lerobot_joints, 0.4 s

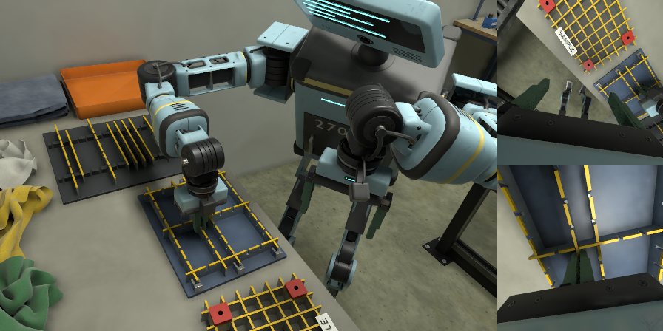R joints 112 48 -88 106 84 -88 3, 501 -239 38, 0 -1 -100, -82 57 0, 3. L joints 132 16 -78 78 99 -107 65, 540 59 257, 0 0 -100, 0 -100 0, 110. Torso joints 365. Base. Camera 1065 76 730, -74 -28 -61, -42 90 10
{"right_j1.pos": 112.3, "right_j2.pos": 48.3, "right_j3.pos": -88.4, "right_j4.pos": 106.1, "right_j5.pos": 83.7, "right_j6.pos": -87.9, "right_j7.pos": 2.6, "right_grip.pos": 3, "left_j1.pos": 132.5, "left_j2.pos": 15.6, "left_j3.pos": -78.5, "left_j4.pos": 78.5, "left_j5.pos": 99.1, "left_j6.pos": -106.7, "left_j7.pos": 65.5, "left_grip.pos": 100, "t1.pos": 364.7, "forward.pos": 0.0, "left.pos": 0.0, "turn_left.pos": 0.0}

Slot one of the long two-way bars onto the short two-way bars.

{"right_j1.pos": 112.3, "right_j2.pos": 48.3, "right_j3.pos": -88.3, "right_j4.pos": 106.0, "right_j5.pos": 83.7, "right_j6.pos": -88.0, "right_j7.pos": 2.5, "right_grip.pos": 12, "left_j1.pos": 132.5, "left_j2.pos": 15.6, "left_j3.pos": -78.5, "left_j4.pos": 78.5, "left_j5.pos": 99.1, "left_j6.pos": -106.7, "left_j7.pos": 65.5, "left_grip.pos": 100, "t1.pos": 364.7, "forward.pos": 0.0, "left.pos": -0.1, "turn_left.pos": 0.0}
